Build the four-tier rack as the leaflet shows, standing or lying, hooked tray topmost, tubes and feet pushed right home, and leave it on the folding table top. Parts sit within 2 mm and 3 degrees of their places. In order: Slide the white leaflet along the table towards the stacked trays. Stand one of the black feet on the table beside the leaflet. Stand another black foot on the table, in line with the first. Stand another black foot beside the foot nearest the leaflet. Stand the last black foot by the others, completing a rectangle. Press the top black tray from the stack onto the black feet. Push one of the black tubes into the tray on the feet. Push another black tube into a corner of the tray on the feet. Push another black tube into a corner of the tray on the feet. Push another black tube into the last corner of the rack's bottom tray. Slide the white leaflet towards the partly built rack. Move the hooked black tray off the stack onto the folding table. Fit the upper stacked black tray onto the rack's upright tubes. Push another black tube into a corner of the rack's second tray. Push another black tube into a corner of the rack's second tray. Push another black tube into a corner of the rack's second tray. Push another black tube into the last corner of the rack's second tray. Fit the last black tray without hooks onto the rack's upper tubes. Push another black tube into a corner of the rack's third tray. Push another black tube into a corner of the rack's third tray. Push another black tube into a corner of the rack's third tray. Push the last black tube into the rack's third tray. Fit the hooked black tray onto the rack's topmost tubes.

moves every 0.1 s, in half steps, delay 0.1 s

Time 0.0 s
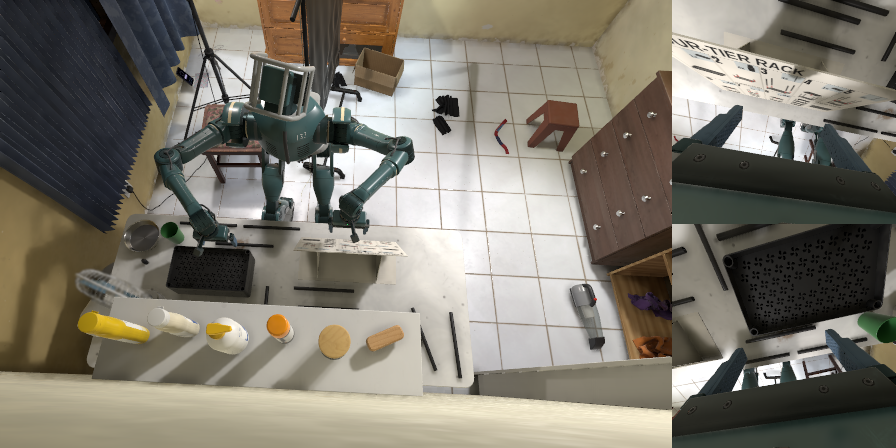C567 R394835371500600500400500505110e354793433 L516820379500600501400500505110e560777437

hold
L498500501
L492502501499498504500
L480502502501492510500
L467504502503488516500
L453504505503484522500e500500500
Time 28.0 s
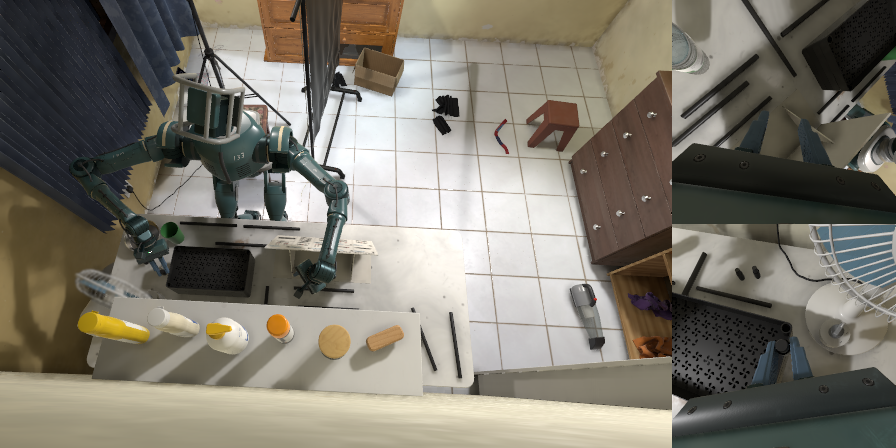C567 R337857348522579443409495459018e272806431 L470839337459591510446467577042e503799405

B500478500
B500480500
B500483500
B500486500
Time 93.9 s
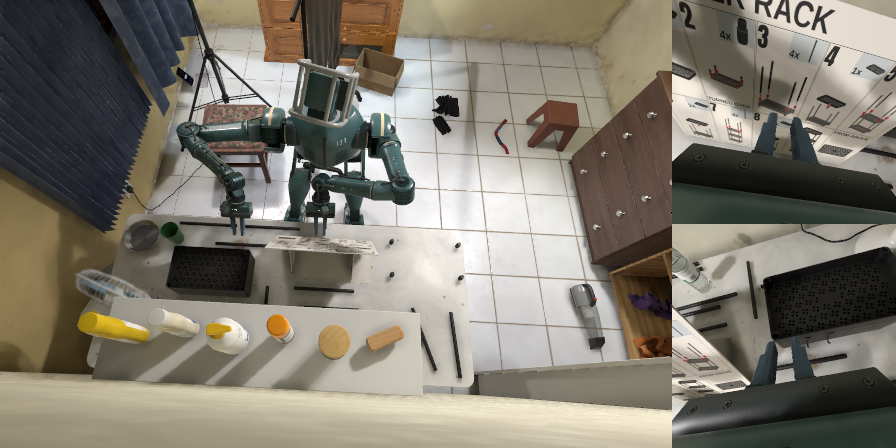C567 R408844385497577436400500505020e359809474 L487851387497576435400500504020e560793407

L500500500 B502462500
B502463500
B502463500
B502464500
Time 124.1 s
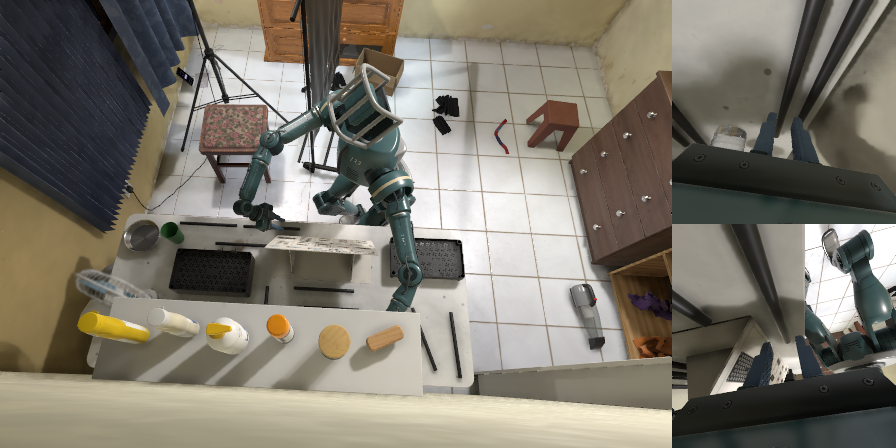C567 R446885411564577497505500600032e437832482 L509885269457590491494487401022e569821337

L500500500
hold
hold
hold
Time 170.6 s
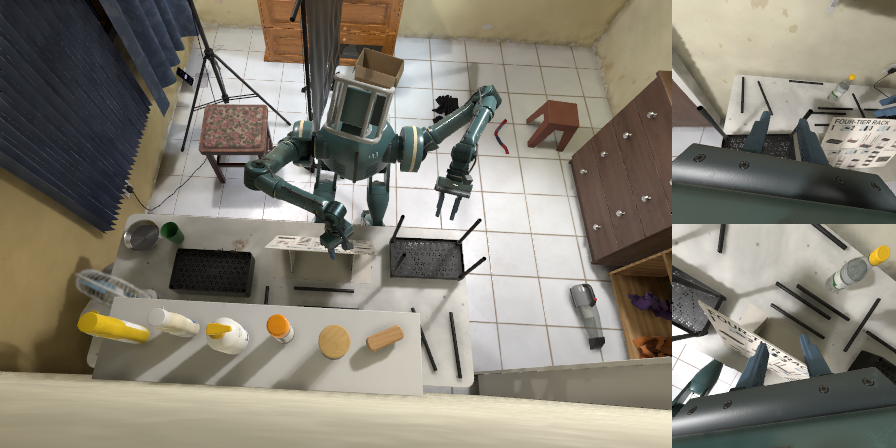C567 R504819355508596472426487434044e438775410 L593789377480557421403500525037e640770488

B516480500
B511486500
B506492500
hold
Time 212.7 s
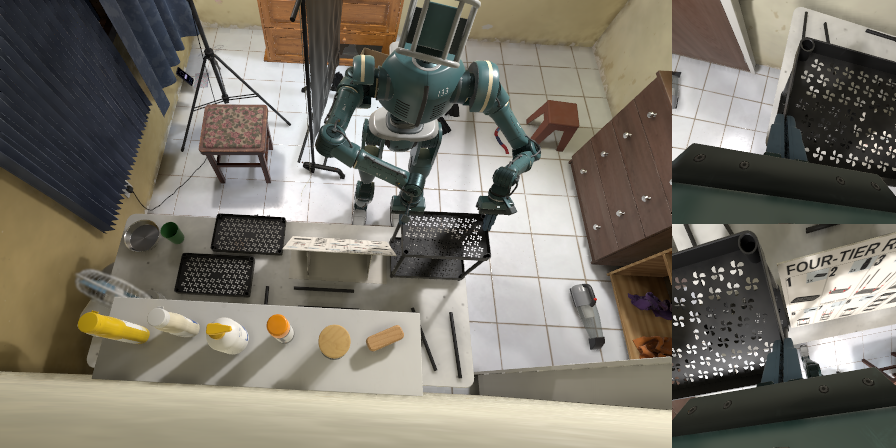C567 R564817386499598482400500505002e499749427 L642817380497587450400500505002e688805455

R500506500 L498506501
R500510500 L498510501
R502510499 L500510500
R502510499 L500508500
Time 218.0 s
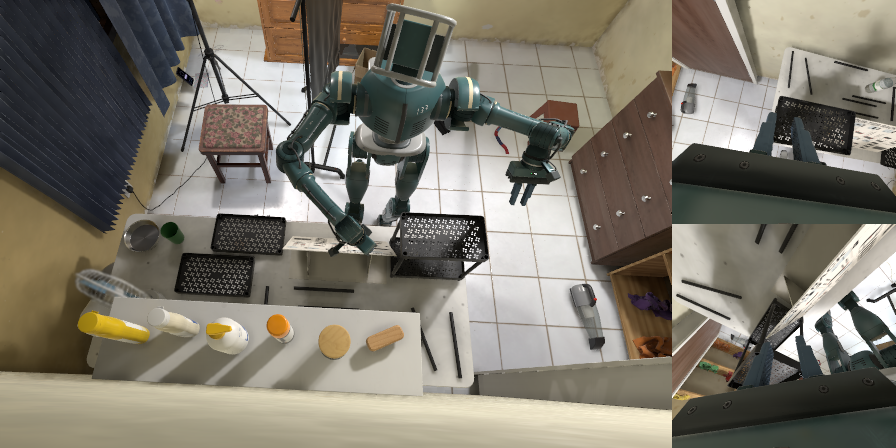C567 R527801355533594509432518572032e467751413 L638754373497587450400500505022e685756439

B533469499
L503500501 B529472499
B524477499
B519483500
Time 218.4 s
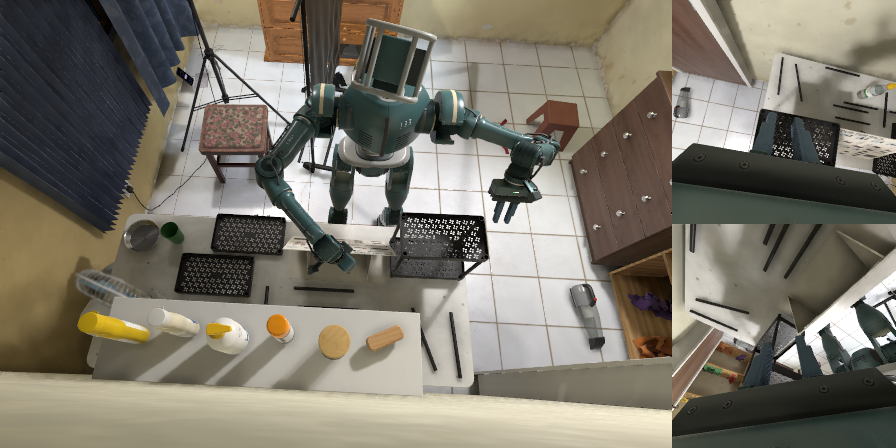C567 R512801342534594509433517572032e452751399 L624754359497587450400500506022e671756424

B513489500
B506495500
hold
hold
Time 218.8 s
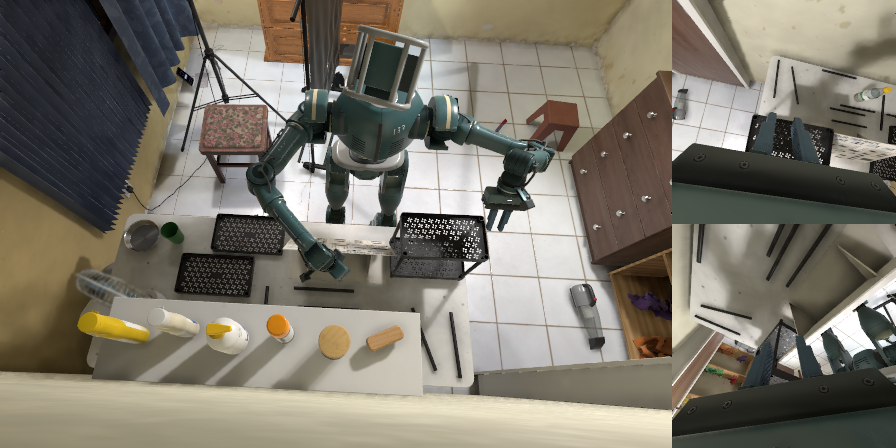C567 R508801337534594509433517572032e447751393 L619754355497587450400500506022e665756418

R501500502 L501502502
R499508498e500508500 L499508498e500508500
R499518498e500518500 L499518498e499518498
R500528500e500528500 L500526500e499528498
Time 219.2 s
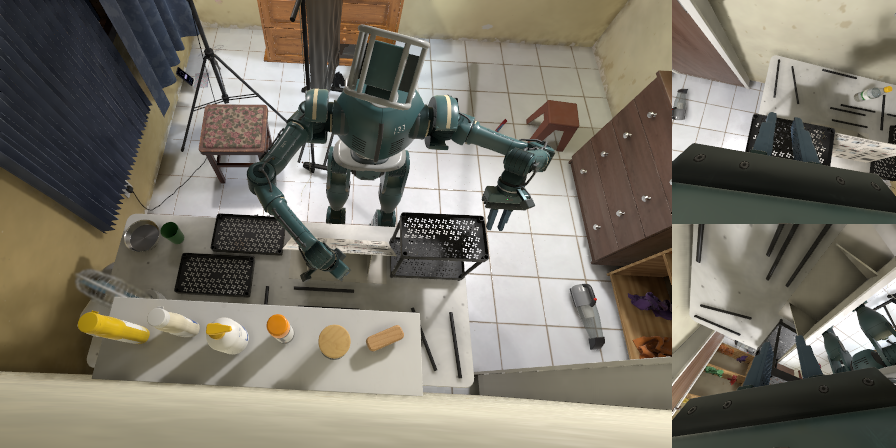C567 R508802337534594509433518572032e447752394 L620756355497587450400500506022e665757419

R500536500e500536500 L500536500e500534500
R500544500e500542500 L500544500e501540504
R500552500e500546500 L500552500e504544505
R500548500e500544500 L500546500e501544502
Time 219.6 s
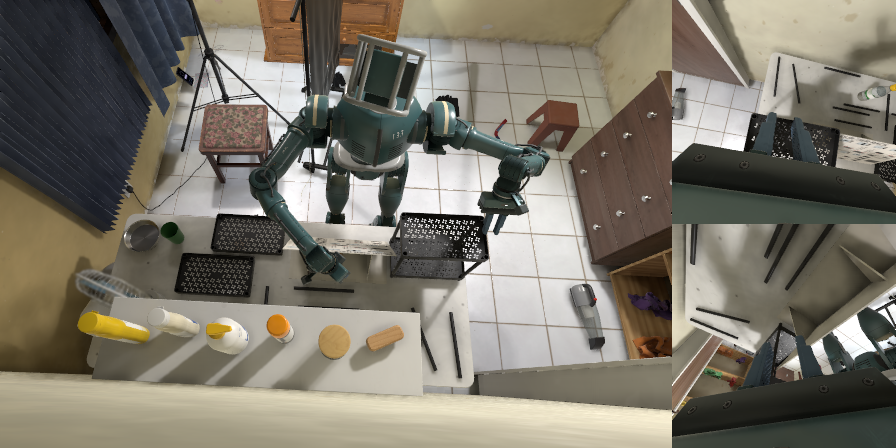C567 R508811337534594509433517572032e447760393 L620765355497587450400500506022e665764419

R500542500e500542500 L500542500e500544500
R500540500e500542500 L500542500e499542498
R500542500e500542500 L500542500e500542500
R500542500e500542500 L500542500e500540500
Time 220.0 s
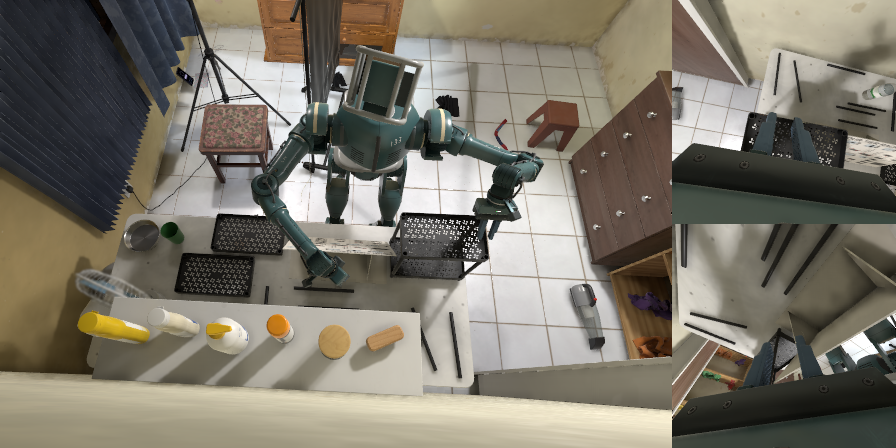C567 R508821337534594509433517572032e447769393 L620774355497587450400500506022e665774419

R500542500e500542500 L500544500e500542500
R500540500e500540500 L500540500e500540500
R500536500e500538500 L500536500e499538498
R500536500e500538500 L500536500e499538498
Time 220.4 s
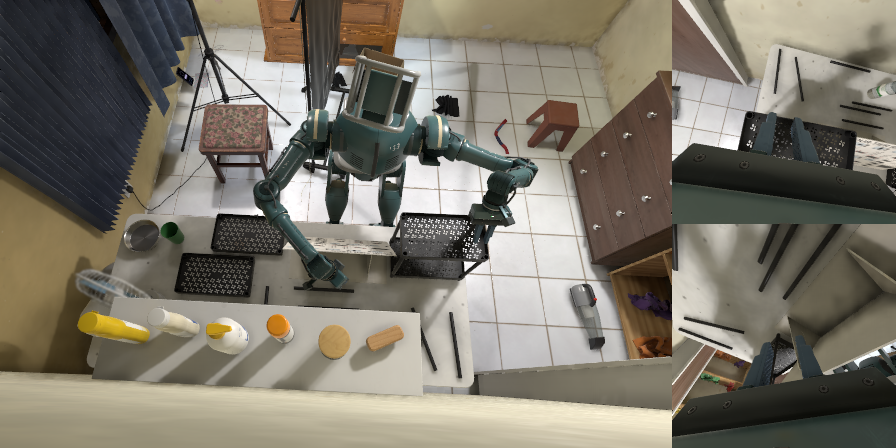C567 R508830337534594509433517572032e447779393 L620784355497587450400500506022e665783419

R500536500e500536500 L500536500e500536500
R500536500e500534500 L500534500e500534500
R500534500e500534500 L500534500e500536500
R500536500e500536500 L500538500e500536500
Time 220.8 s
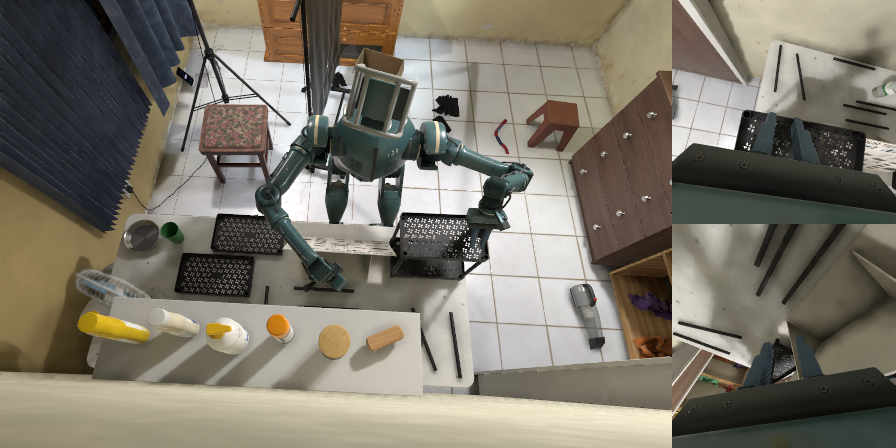C567 R508838337533594509433517572032e447787393 L620791355497587450400500506022e665791419

R500536500e500536500 L500538500e500536500
R500536500e500536500 L500536500e500536500
R500534500e500536500 L500534500e500536500
R500534500e500536500 L500534500e500536500
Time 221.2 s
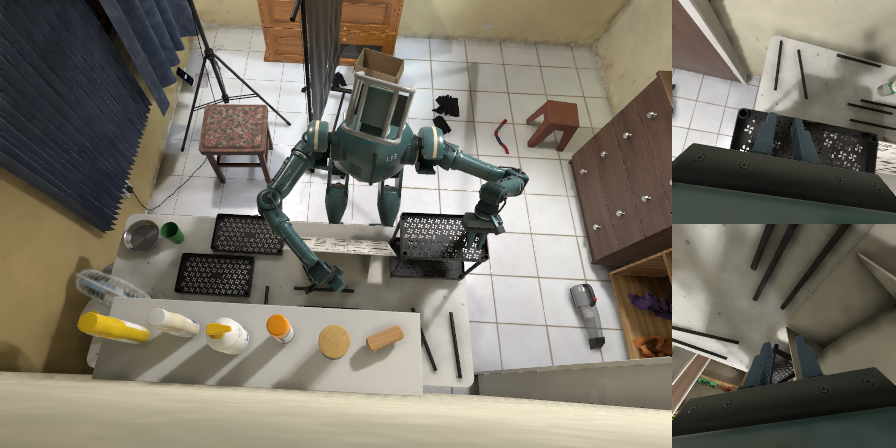C567 R508846337534594509433517572032e447795393 L620800355497587450400500506022e665799419

R500536500e500536500 L500536500e500536500
R500536500e500534500 L500536500e500536500
R500534500e500534500 L500534500e500534500
R500528500e500532500 L500528500e497530499
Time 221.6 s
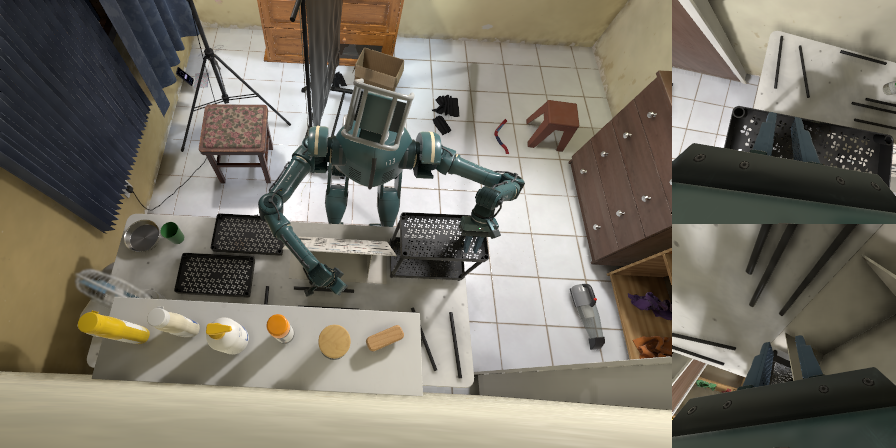C567 R508854337533594509433517572032e447802393 L620807355497587450400500506022e665807419

R500518500e501526502 L500518500e496526495
R500508500 L500508500e496514493
R500502500
hold
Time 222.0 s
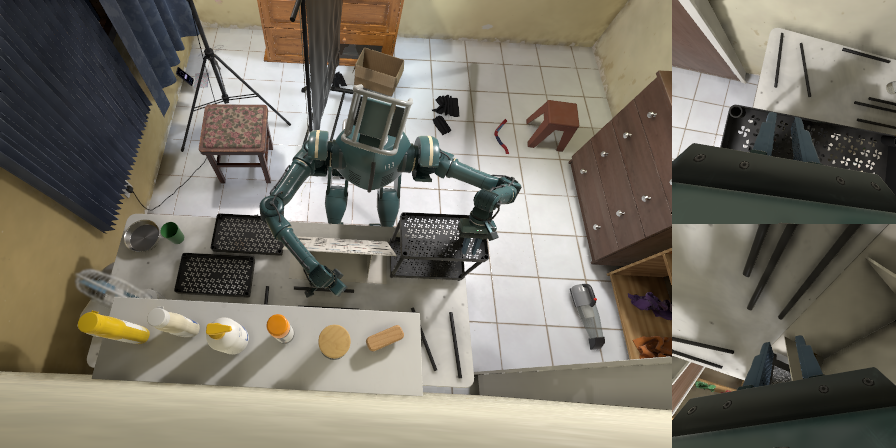C567 R508857337533594509433517572032e447808393 L620810355497587450400500506022e665812418

hold
hold
R484484484503506495500 L494488521e503486510
R468466466506512492500 L486474542e505476515
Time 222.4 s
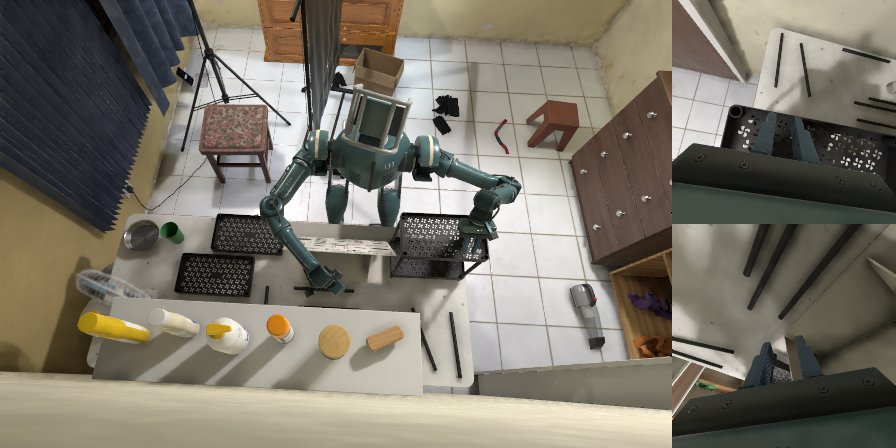C567 R508857337534594509433517572032e447807393 L619810356497587450400500506022e665812419

R453456452509516489500 L480460555e503466516
R441452443511518488500 L474454561e502456518
R431458445512522486500 L462452559e495450510
R432470453514526485500 L454456545e485444501
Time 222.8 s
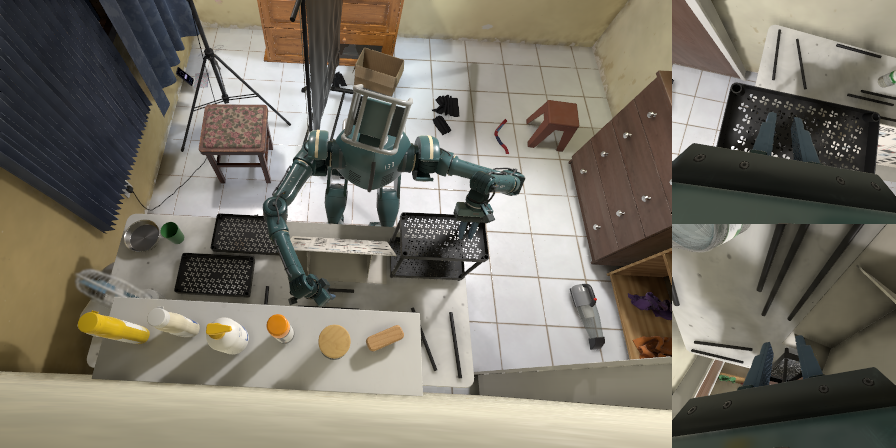C567 R496847326544589510445518581032e450806392 L614801368497586450400500506022e666805422

R438494470514528485500 L453478498e480450490
R446516488514530485500 L457502453e475466475
R456542506514532485500 L466520429
R468560523515532487500 L477530423
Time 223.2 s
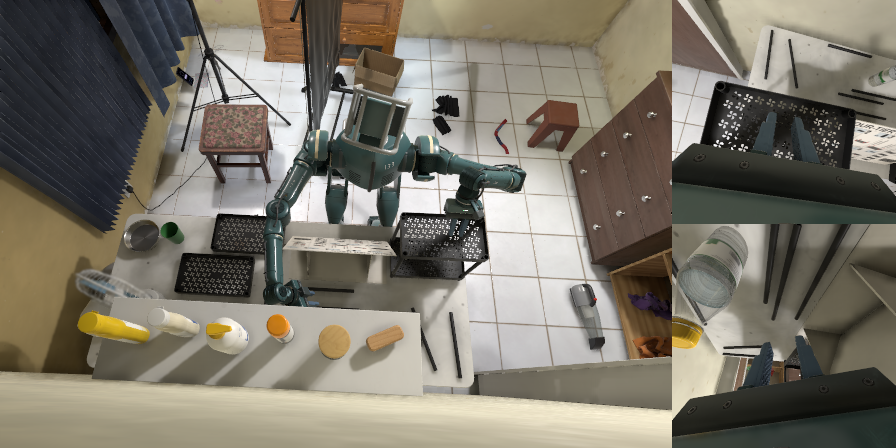C567 R483847321556582509466514593032e452809391 L605798365497587450400500506022e662795420

R479574538513530487500 L487534420
R489584550511526488500 L490536419
R497588554510524491500e428540555 L490538419
R500586552510522492500 L493538422e480506471
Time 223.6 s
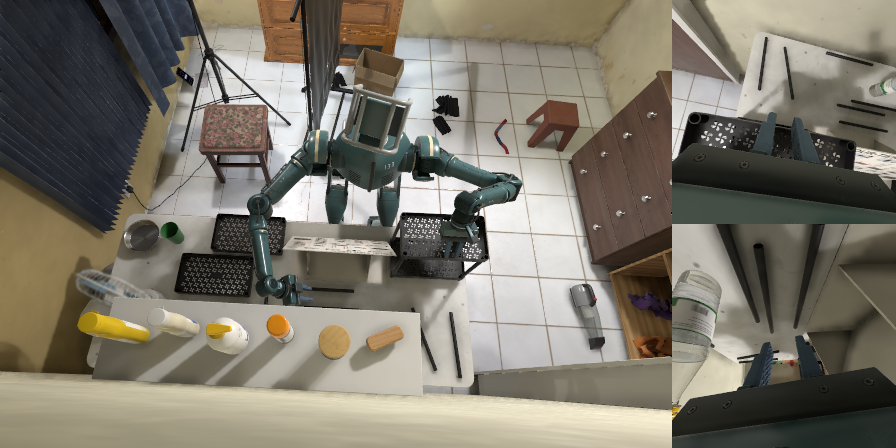C567 R479864331565576503488507599032e434819401 L601806348497587451400500506022e657796412

R504582549508518493500 L495534428
R505572542506514494500 L496530436
R506554530504510494500 L499524452
R504538520503508497500 L500516466
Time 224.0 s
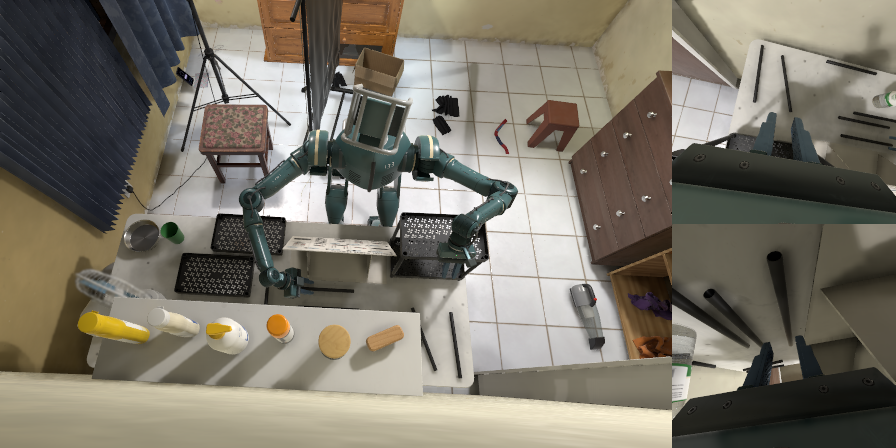C567 R480881341569573498501501600032e424826411 L600813333497587451400500506022e652798405

R503520510502506499500 L501510483
R501510502 L499504492
R500504500
hold
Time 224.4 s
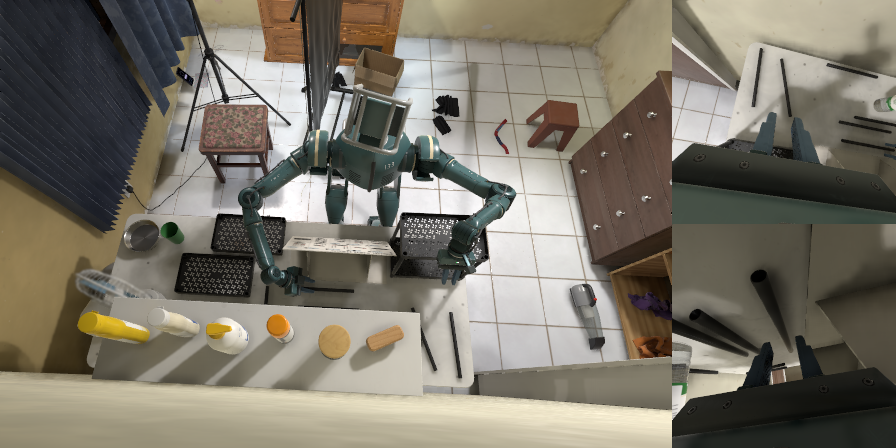C567 R481885342569572496505500600032e422828414 L600814329497587450400500506022e651799403

hold
hold
hold
R499500498
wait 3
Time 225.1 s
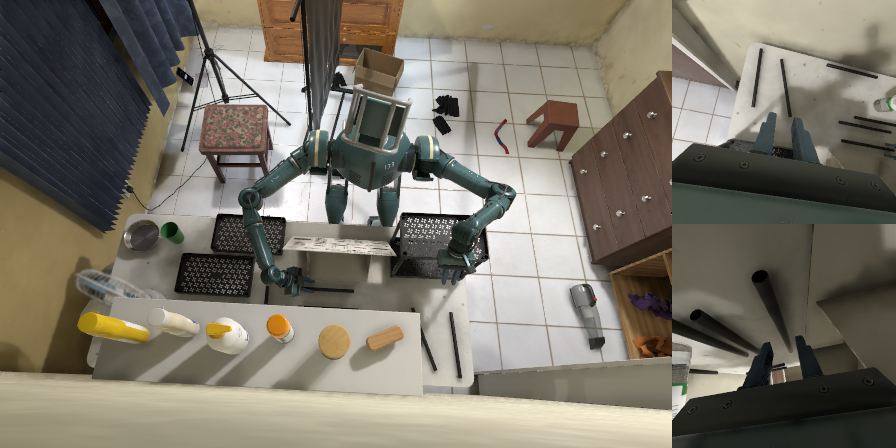C567 R481885342569572497505500600032e422829414 L600814329497587450400500506022e651799403

R493516498500502500500
R486530496
R491532497
R497528499
